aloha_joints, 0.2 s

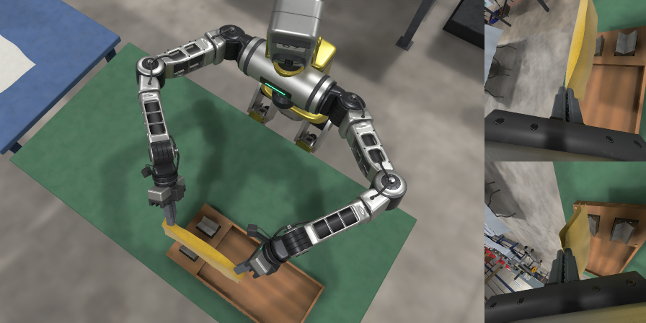R joints 103 22 -92 74 -89 54 -45, 626 -9 1002, 52 44 -73, -80 -3 -60, 2. L joints 111 50 -103 80 -70 51 -71, 620 231 1003, 55 -42 -72, -80 -2 -60, 2. Torso joints 303. Base. Camera 758 341 2148, -32 -23 -92, -59 81 0
[1.929, 0.876, -1.806, 1.393, -1.218, 0.895, -1.247, 0.02, 1.799, 0.382, -1.610, 1.290, -1.561, 0.939, -0.789, 0.02, 0.303, 0.000, 0.000, 0.000]

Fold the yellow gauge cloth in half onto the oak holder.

[1.866, 0.940, -1.755, 1.294, -1.163, 0.915, -1.441, 0.05, 1.784, 0.234, -1.630, 1.191, -1.636, 0.889, -0.709, 0.00, 0.303, 0.000, 0.000, 0.000]
